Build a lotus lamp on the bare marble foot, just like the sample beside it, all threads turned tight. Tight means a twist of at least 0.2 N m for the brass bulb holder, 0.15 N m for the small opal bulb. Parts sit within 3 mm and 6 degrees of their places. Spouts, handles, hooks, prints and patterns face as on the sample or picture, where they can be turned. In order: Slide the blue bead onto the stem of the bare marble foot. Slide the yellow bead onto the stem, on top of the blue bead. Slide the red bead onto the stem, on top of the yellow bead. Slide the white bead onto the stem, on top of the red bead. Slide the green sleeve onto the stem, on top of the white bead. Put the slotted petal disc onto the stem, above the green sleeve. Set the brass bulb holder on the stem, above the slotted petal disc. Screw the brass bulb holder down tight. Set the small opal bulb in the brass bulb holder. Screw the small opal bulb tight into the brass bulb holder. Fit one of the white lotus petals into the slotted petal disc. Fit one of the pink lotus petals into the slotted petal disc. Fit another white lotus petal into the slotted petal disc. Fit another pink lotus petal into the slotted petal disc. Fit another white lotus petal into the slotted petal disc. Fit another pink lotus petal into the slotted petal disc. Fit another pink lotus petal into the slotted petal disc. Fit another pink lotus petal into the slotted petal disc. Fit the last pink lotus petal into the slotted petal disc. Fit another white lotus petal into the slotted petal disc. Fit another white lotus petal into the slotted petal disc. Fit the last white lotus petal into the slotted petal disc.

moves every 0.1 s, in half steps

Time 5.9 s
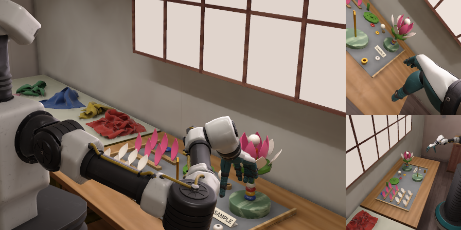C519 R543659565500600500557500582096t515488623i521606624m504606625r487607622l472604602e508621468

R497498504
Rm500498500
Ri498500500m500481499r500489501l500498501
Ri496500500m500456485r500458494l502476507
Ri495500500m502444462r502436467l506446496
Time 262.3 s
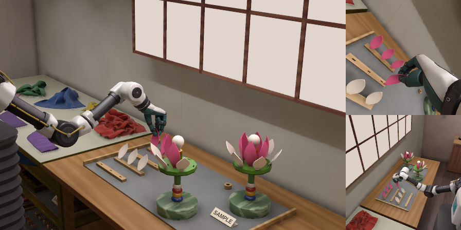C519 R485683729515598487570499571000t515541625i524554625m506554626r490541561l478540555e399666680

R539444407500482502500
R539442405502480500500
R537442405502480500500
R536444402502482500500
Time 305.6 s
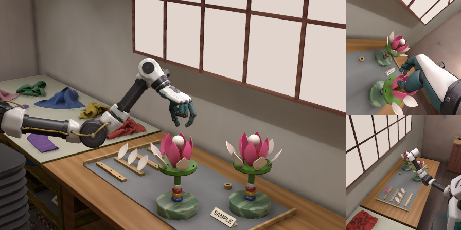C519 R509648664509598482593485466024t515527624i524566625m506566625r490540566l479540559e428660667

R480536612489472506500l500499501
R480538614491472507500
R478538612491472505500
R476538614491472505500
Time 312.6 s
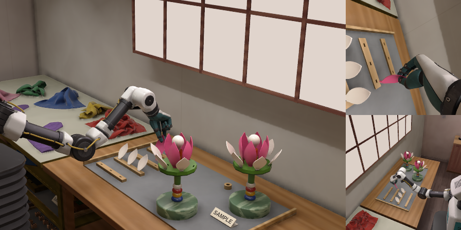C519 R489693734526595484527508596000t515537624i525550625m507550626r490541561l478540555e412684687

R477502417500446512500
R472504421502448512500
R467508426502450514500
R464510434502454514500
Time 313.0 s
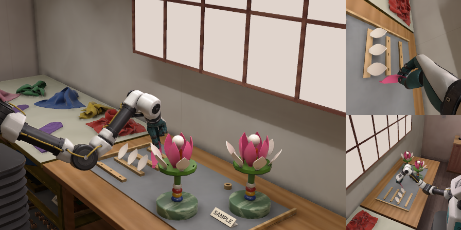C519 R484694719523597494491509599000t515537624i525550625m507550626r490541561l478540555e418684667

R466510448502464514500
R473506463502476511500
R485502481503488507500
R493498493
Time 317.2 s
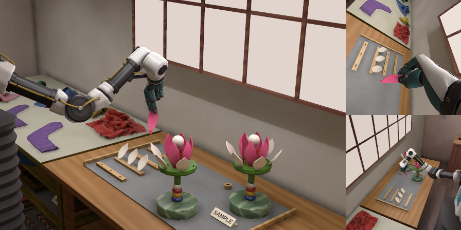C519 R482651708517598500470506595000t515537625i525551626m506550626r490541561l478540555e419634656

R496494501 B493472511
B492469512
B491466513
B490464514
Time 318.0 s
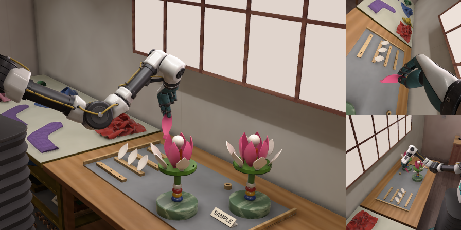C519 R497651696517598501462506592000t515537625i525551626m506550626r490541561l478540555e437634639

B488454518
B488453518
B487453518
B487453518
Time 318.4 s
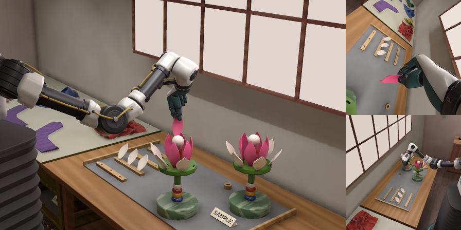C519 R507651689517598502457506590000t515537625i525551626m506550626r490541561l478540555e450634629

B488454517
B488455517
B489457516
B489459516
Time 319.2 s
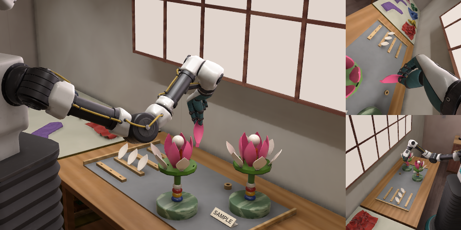C519 R525651677517598504449506586000t515537625i525551626m506550626r490541561l478540555e475634612

B492472510
B493476509
B495480508
B496484506
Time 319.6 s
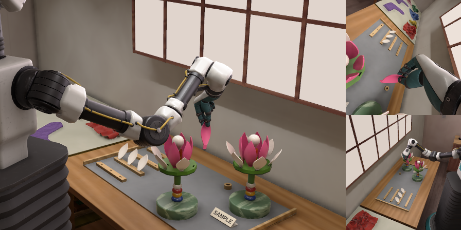C519 R531651673517598504447506584000t515537625i525551626m506550626r490541561l478540555e482634608

B497488505
B498492503
hold
hold
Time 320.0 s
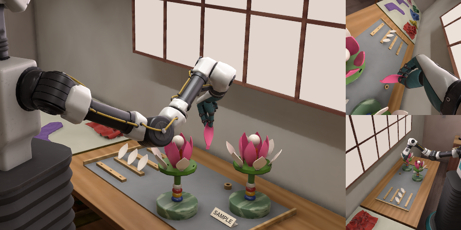C519 R533651672517598504446506584000t515537625i525551626m506550626r490541561l478540555e485634606

hold
hold
hold
hold
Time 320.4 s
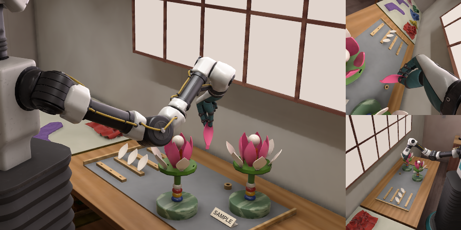C519 R533651673517598504446506584000t515537625i525551626m506550626r490541561l478540555e485634606

R487486490502494500500
R474472484506484501500
R458450471510474502500
R446436459514464504500
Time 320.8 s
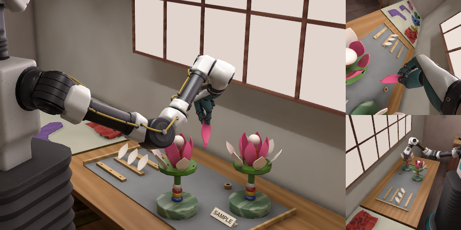C519 R529647670516598509438503579000t515537625i525551626m506550626r490541561l478540555e487634601

R435426451515458504500
R429424448515454504500
R426424446515452504500
R424430445515452506500t500505498i498497499m500497498
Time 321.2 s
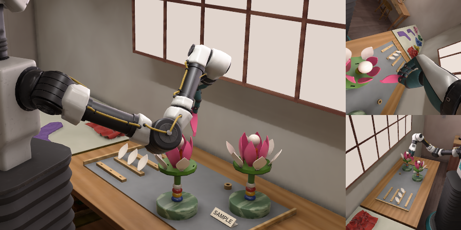C519 R516633661509597523418494557000t515537625i525551626m506550626r490541561l478540555e492630588

R415446446515450508500
R411466445512448512500
R415498446510448514500
R425528448508448513500
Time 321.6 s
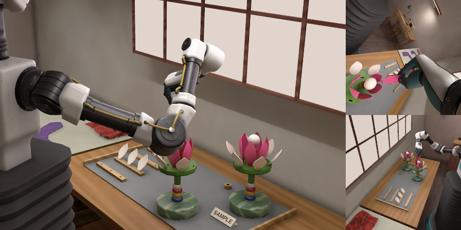C519 R500627651494595532404486526000t515537625i523550626m507550625r490541561l478540555e495625574

R445562449509448507500
R465582452512450500500
R486586463513458494500
R496576475514466490500
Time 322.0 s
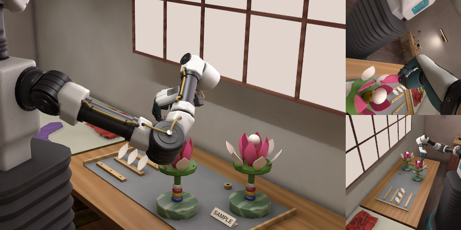C519 R492641642483592535402484493000t515537625i523550626m507550625r490541561l478540555e494626564

R501560484512474490500
R500548488509482491500
R499532494507488495500
R499520496505492497500
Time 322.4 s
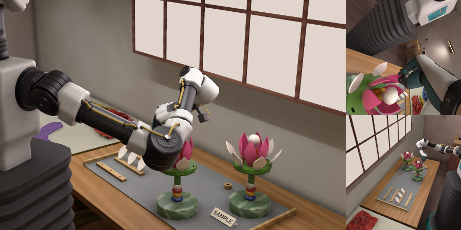C519 R492652639482590539403490478000t515537625i523550626m507550625r490541561l478540555e492629561

R498510498
R498504500502498498500
hold
R498498500i500498499m499498499
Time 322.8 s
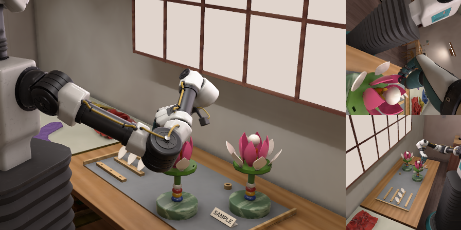C519 R492653639482590540403492476000t515537625i523550626m507550625r490541561l478540555e492629560

R498498500
hold
hold
hold
hold
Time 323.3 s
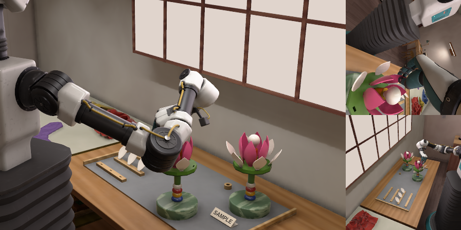C519 R493654639482590540403492476000t515537624i524551625m506550625r490541561l478540555e492629560

R497498504
hold
hold
hold
R498500500498496498500
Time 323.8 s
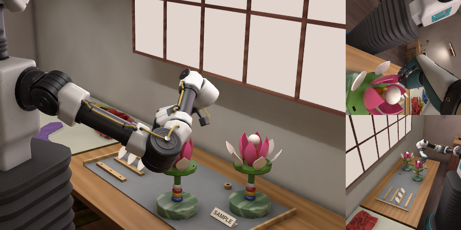C519 R493654639482590540403492476000t515537624i524551625m506550625r490541561l478540555e492630561

R496502501499492496500
R496506501
R498508502
R500512500
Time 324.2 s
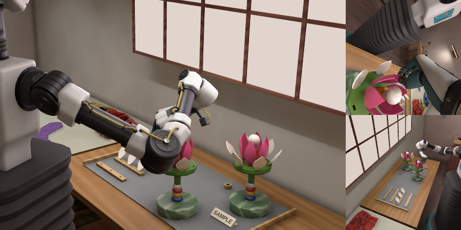C519 R492655639483590539404493472000t515537624i524551625m506550625r490541561l478540555e491632563

R500514500
R500514500
R500514500498500500500
R500512502
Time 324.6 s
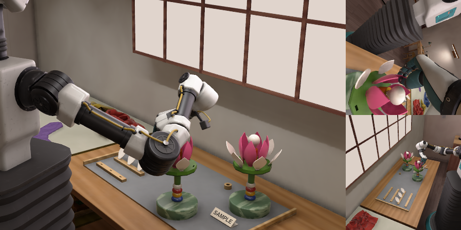C519 R493658639482590539404493472000t514537624i524551625m506550626r490541561l478540555e490633563

R500510502
hold
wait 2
R500500500t500502500i500499500m500498500
R498498500t500501500i500499500m500499500
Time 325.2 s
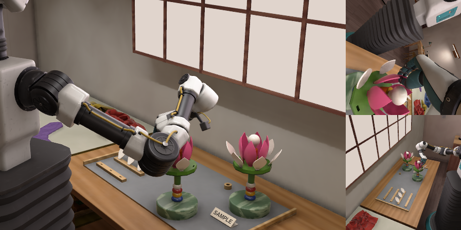C519 R493659639483591539404493472000t514537624i524551625m506551626r490541561l478540555e490634563

R498496502t500498500i500502500m500502500
R498494500t500496500i501507501m500504500
R501484494t501489499i500514499m500515500r500500501l500500501
R502470488t501489500i500514500m500515500r500500502l500499502
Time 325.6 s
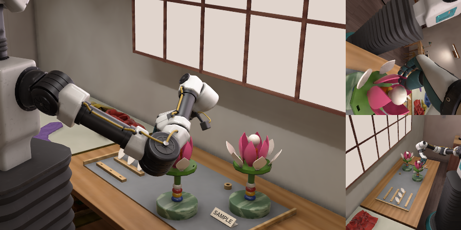C519 R493658639482591538404493472008t514533624i525557626m506556626r490541561l478540555e490633563

R503454484494506499500t501495500i499509499m500510499r500499504l500499504
R502444486488516500500
R510446504480536499500r500500502
R518454525474554500500r500500502l501500501
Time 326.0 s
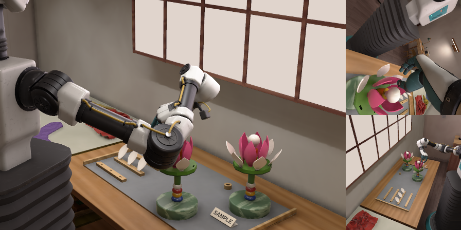C519 R495649637487593533402492484023t515528624i524566625m506565625r490540565l478539558e493626560

R525466545472566500500l501500501
R532476554472568500500
R537490559474570500500
R539500561476570500500
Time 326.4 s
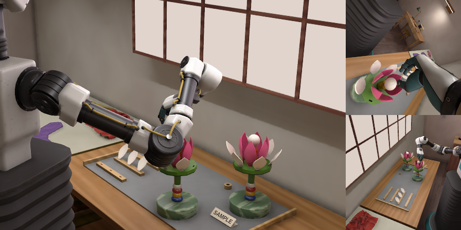C519 R502644645498598518405493530023t515528624i524566625m506565625r490540566l479539559e493631570

R541512559478572500500
R542520557478572500500
R540532551476570500500
R537542546473570502500
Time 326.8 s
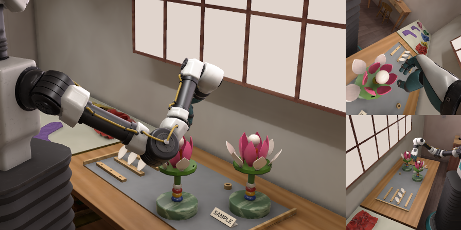C519 R510649656502600502430500571023t515528624i524566625m506565625r490540566l479539559e489638584

R534554540473570502500
R531562533472568500500
R526570528470566499500
R521572524467566501500
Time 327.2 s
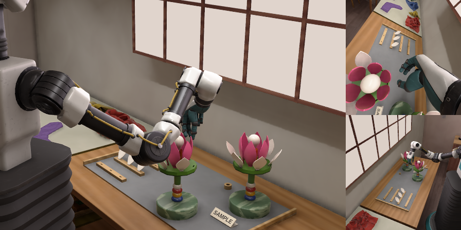C519 R517660662496598483468515594023t515528624i524566625m506565625r490540566l479539559e482644596

R517574521465566501500
R515572519465566501500
R511572518466564499500
R510568516468560497500
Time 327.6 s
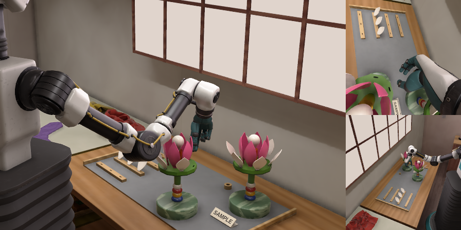C519 R520675666482592465510537592023t515528624i524566625m506565625r490540566l479539559e474647609

R506554511472548496500
R503538507481532495500
R500518502488516496500
hold
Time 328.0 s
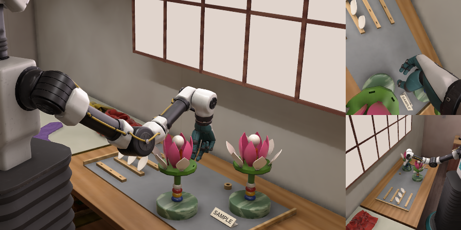C519 R521683668474587458533549581023t515528624i524566625m506565625r490540566l479539559e470646616

hold
hold
hold
hold
B500501500
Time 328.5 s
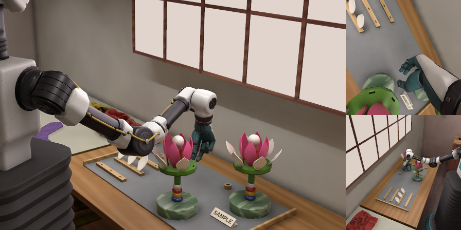C519 R521683668474587458533549581023t515528624i524566625m506565625r490540566l479539559e470646616

B503506500
B507517500
B513530500
B518541500
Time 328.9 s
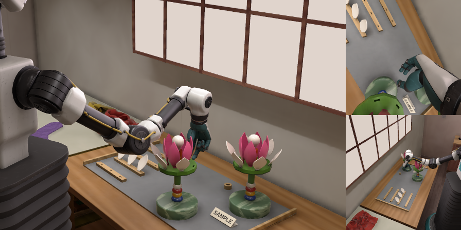C519 R515683674474587458533549581023t515528624i524566625m506565625r490540566l479539559e465646622

B522549500
B524555500
B525558500
B525558500
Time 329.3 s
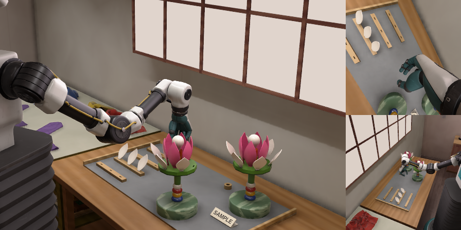C519 R498683696474587457533549580023t515528624i524566625m506565625r490540566l479539559e449646641

B523555500
B521549500
B518542500
B513530500
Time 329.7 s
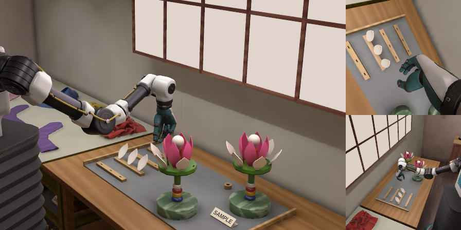C519 R484683713475587457533549581023t515528624i524566625m506565625r490540566l479539559e435646659

R503498494 B508519500
B503507500
hold
hold
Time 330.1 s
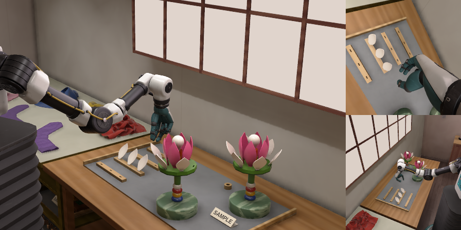C519 R483683714474587458533549581023t515528624i524566625m506565625r490540566l479539559e432646663

hold
hold
hold
hold
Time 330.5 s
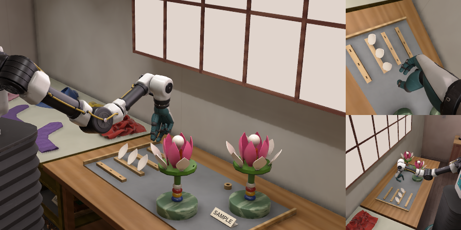C519 R482683715474587457533549581023t515528624i524566625m506565625r490540566l479539559e431646663

hold
hold
R495506505498506498500
R488518514493512493500
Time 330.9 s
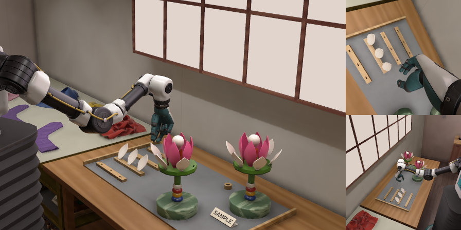C519 R482684715474587457535550579023t515528624i524566625m506565625r490540566l479539559e431646663

R479536529488522488500
R474550536484532483500
R471560542485536481500
R472558538485536481500
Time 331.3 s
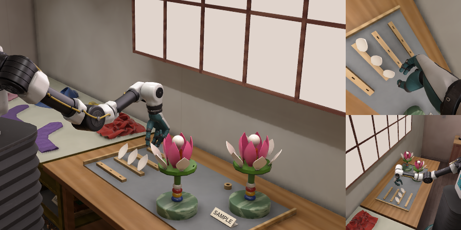C519 R478695723473585454556552565023t515528624i524566625m506565625r490540566l479539559e423647671

R478546527486528484500
R483528516490520488500
R491512507495510493500
hold
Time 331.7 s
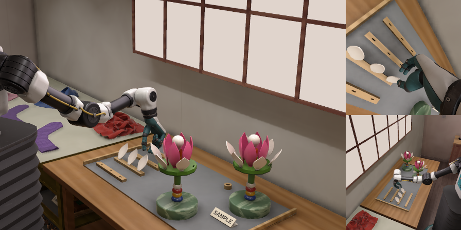C519 R475700726473584452567552554023t515528624i524566625m506565625r490540566l479539559e419645676

hold
hold
hold
R493508493t500505500i500496500m500496500
R490518486
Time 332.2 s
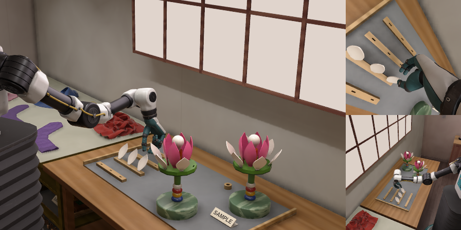C519 R475702725473584452567552554019t515530624i524564625m506564625r490540566l479539559e419645676

R487532480500502500500i500496500m500496500
R486536475t500504500i500496500m500496500
R485534477t500504500i500496500m500496500
R487526482500500498500t500504500i500496500m500496500
